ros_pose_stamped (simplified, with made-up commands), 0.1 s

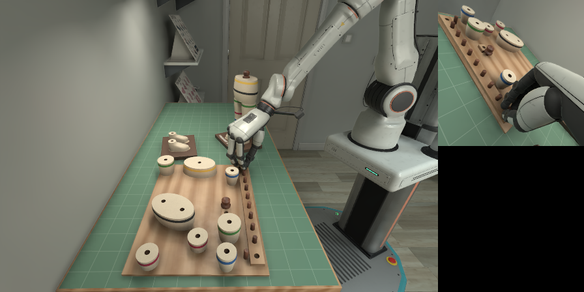R 566 -107 39, 6 1 -100, 99 11 6, 0, tips 22 56 176, 34 74 178, 8 77 178, -14 57 90, -30 56 81. Base. Camera 911 464 492, -34 -79 -50, -92 39 1
pose: {position: {x: 0.5660, y: -0.1067, z: 0.0390}, orientation: {x: 0.667, y: 0.745, z: 0.023, w: 0.022}}
gripper: {position: 0.0000}
thumb: {thumb_x: 0.0216, thumb_y: 0.0557, thumb_z: 0.1762}
index: {index_x: 0.0338, index_y: 0.0737, index_z: 0.1776}
middle: {middle_x: 0.0084, middle_y: 0.0774, middle_z: 0.1776}
ring: {ring_x: -0.0138, ring_y: 0.0570, ring_z: 0.0900}
little: {little_x: -0.0300, little_y: 0.0564, little_z: 0.0809}
base: {forward: 0.0000, left: 0.0000, turn_left: 0.000}

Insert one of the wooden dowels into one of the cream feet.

pose: {position: {x: 0.5667, y: -0.1067, z: 0.0403}, orientation: {x: 0.666, y: 0.746, z: 0.023, w: 0.022}}
thumb: {thumb_x: 0.0224, thumb_y: 0.0655, thumb_z: 0.1731}
index: {index_x: 0.0327, index_y: 0.0694, index_z: 0.1761}
middle: {middle_x: 0.0084, middle_y: 0.0724, middle_z: 0.1756}
ring: {ring_x: -0.0138, ring_y: 0.0570, ring_z: 0.0860}
little: {little_x: -0.0291, little_y: 0.0568, little_z: 0.0788}
base: {forward: 0.0000, left: 0.0001, turn_left: 0.000}
